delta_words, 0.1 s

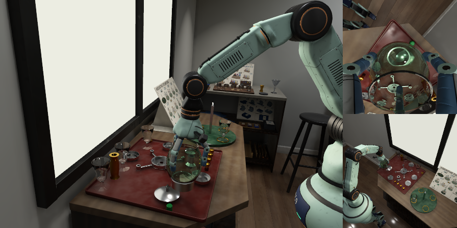R 60 393 734, -6 100 0, -99 -6 9, 112, tips 0 -64 148, 55 31 148, -56 32 148. Base. Camera 562, 1 31 95, 100 -4 0

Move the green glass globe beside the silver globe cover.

R right 28 down 23 near 13 tipright 1 close 15t500518500i471485499m529484499
